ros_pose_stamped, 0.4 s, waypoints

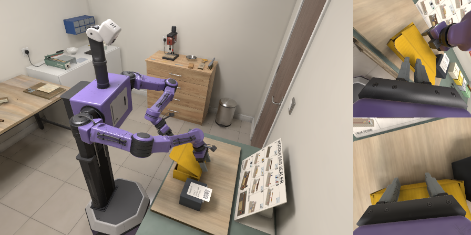R 652 -44 87, 43 -6 -90, -14 -99 -1, 66. L 453 15 170, 73 -9 -68, 34 -82 47, 17. Base. Camera 597 -859 991, -14 79 -59, 97 21 6
right_pose: {position: {x: 0.6524, y: -0.0441, z: 0.0872}, orientation: {x: 0.973, y: -0.071, z: 0.220, w: 0.013}}
right_gripper: {position: 0.0662}
left_pose: {position: {x: 0.4535, y: 0.0154, z: 0.1704}, orientation: {x: 0.880, y: 0.257, z: 0.366, w: 0.160}}
left_gripper: {position: 0.0169}
base: {forward: 0.0000, left: 0.0000, turn_left: 0.000}

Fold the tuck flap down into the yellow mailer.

right_pose: {position: {x: 0.6507, y: -0.0436, z: 0.0837}, orientation: {x: 0.974, y: -0.068, z: 0.216, w: 0.015}}
left_pose: {position: {x: 0.4661, y: 0.0135, z: 0.1308}, orientation: {x: 0.837, y: 0.242, z: 0.449, w: 0.199}}
left_gripper: {position: 0.0163}
base: {forward: 0.0001, left: 0.0000, turn_left: 0.001}
